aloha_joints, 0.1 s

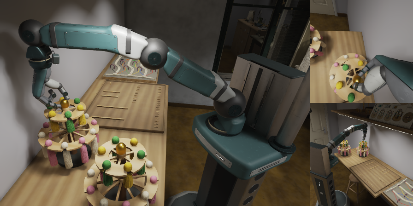R joints 22 53 35 92 -31, 622 -236 270, -60 -9 -80, 79 12 -60, 11, tips 15 28 124, 16 66 125, 6 43 69. Torso joints 648. Base. Camera 619 462 658, -40 -76 -51, -90 44 6
[0.390, 0.923, 0.616, 1.606, -0.543, 0.12, 0.015, 0.028, 0.124, 0.016, 0.066, 0.125, 0.006, 0.043, 0.069, 0.648, 0.000, 0.000, 0.000]

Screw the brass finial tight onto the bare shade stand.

[0.421, 0.910, 0.643, 1.592, -0.181, 0.00, 0.016, 0.034, 0.122, 0.015, 0.059, 0.125, 0.006, 0.043, 0.069, 0.648, 0.000, 0.000, 0.000]
